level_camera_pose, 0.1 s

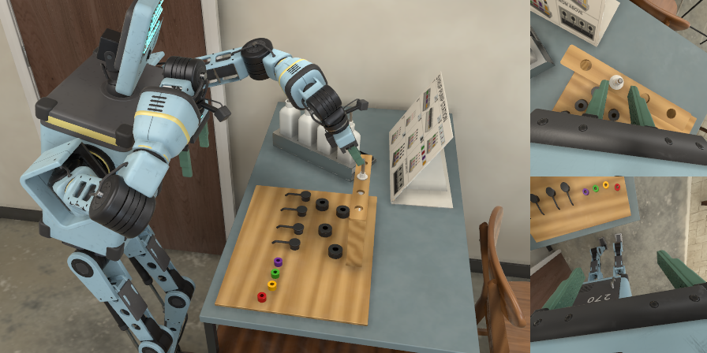R -186 739 1071, 0 100 0, -23 0 -97, 110. L 224 915 1300, 48 88 5, 11 -1 -99, 30. Base. Camera 1172, -2 60 80, 100 4 0
R454685518500600500477500403110 L556729575548588505511499401030 B500500500

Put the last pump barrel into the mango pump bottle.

L559734575548588505511499401030
